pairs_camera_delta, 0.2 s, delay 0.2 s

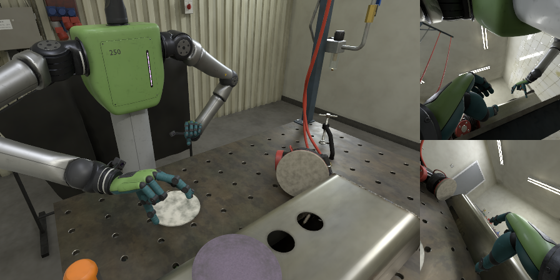R -89 152 590, 68 73 3, 70 -63 -33, 96, tips 15 -12 123, 24 105 124, 6 106 126, -10 40 66, -21 39 60. L -89 -6 1072, 3 56 -83, -3 83 56, 29, tips 15 -25 124, 21 -69 125, 4 -69 125, -12 -70 122, -28 -72 109. Camera 544, -2 -88 -47

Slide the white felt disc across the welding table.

R: position x=-30 y=+10 z=+33 rotation rx=+1.9 ry=-14.4 rz=+8.3 thumb thumb_x=+0 thumb_y=+0 thumb_z=+0 index index_x=+0 index_y=+0 index_z=+0 middle middle_x=+0 middle_y=+0 middle_z=+0 ring ring_x=+0 ring_y=+0 ring_z=+0 little little_x=+0 little_y=+0 little_z=+0 | L: position x=-17 y=+31 z=+19 rotation rx=-3.3 ry=+3.0 rz=-0.6 grip=+1 thumb thumb_x=+0 thumb_y=+1 thumb_z=+0 index index_x=+0 index_y=+0 index_z=+0 middle middle_x=+0 middle_y=+0 middle_z=+0 little little_x=+0 little_y=+0 little_z=+0
